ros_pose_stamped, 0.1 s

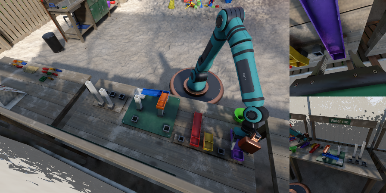R 747 308 72, 60 3 -80, -6 100 0, 66. Camera 1101 -25 893, -50 -31 -81, -40 91 -11
pose: {position: {x: 0.7469, y: 0.3079, z: 0.0716}, orientation: {x: -0.028, y: 0.949, z: 0.007, w: 0.315}}
gripper: {position: 0.0656}

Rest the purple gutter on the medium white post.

pose: {position: {x: 0.7618, y: 0.3078, z: 0.0522}, orientation: {x: -0.028, y: 0.949, z: 0.007, w: 0.315}}
